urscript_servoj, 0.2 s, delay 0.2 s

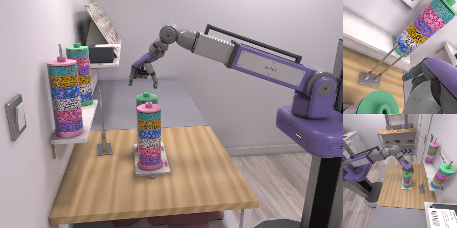R joints 8 108 118 -12 -74 16, 715 -117 297, -3 -3 -100, 91 -42 -1, 58, tips 15 -5 122, 15 100 120, 7 36 87, -9 31 79, -18 32 70. Torso joints 593. Base. Camera 778 1098 611, -14 -93 -34, -99 15 0
servoj([0.1398, 1.8888, 0.118, -0.2092, -1.2900, 0.2801])
rq_move(95)
set_thumb([0.015, -0.005, 0.122])
set_index([0.015, 0.100, 0.120])
set_middle([0.007, 0.036, 0.087])
set_ring([-0.009, 0.031, 0.079])
set_little([-0.018, 0.032, 0.070])
set_torso([0.593])
set_base([0.000, 0.000, 0.0000])

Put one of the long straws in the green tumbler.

servoj([0.1604, 1.8673, 0.208, -0.1208, -1.2364, 0.1658])
rq_move(159)
set_thumb([0.015, 0.012, 0.110])
set_index([0.015, 0.084, 0.113])
set_ring([-0.009, 0.031, 0.077])
